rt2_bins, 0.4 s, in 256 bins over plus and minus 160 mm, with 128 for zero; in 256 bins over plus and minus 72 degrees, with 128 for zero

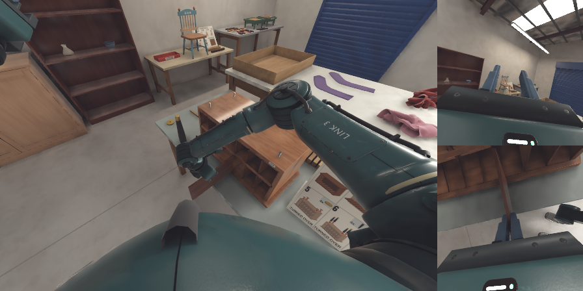R 441 -50 119, 20 -37 -91, -87 -49 1, 5. L 521 260 667, 89 -9 46, -10 -100 0, 42. Base. Head -11 47. Camera 107 -15 650, 67 -13 -73, -18 -98 0

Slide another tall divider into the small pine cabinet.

0 132 122 127 129 128 128 255 128 128 128 128 128 128 158 128 128 128 128 128
